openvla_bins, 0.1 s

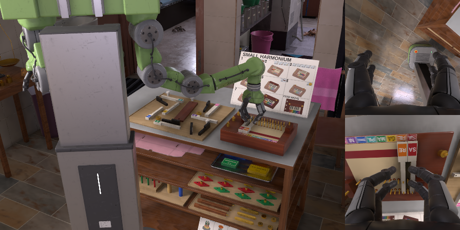R 367 17 1778, 4 89 45, -85 -21 49, 25, tips 18 -20 146, 18 20 146, -18 20 147, -18 -20 147. L -642 -135 1875, 3 89 45, 100 -4 0, 126, tips 18 74 147, 18 -74 147, -18 -74 147, -18 74 147. Base. Camera 1715, -4 -89 -45

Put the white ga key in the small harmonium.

127 125 127 128 128 128 82 128 125 128 128 130 128 128 131 128 128 125 128 128 128 128 128 128 128 255 128 128 128 128 128 128 128 128 128 128 128 128 128 128 128
